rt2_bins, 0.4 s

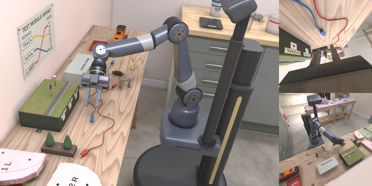R 475 345 80, -3 74 -68, -100 -3 1, 33. Base. Camera 225 1281 771, 6 -84 -54, -99 -13 10

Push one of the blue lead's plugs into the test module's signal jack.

0 128 128 123 128 128 128 178 128 128 128
